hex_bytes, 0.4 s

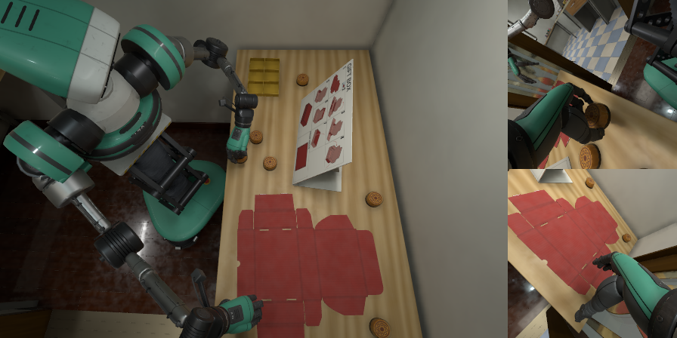R -78 811 -61, -20 98 -6, 95 21 23, 96, tips 15 -12 123, 21 106 124, 4 106 125, -13 107 122, -28 104 102. L -83 902 455, 17 98 -14, 52 3 85, 34, tips 15 -13 125, 16 -79 125, 6 -44 64, -10 -42 57, -22 -41 52. Base. Camera 1758, -3 92 40, 100 3 0

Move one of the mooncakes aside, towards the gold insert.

800800800800800800000800800800800800800800800800800800800800800800983C1273F800800800CD88008008008008008008007F37F98008008007FD7F77F4800800800
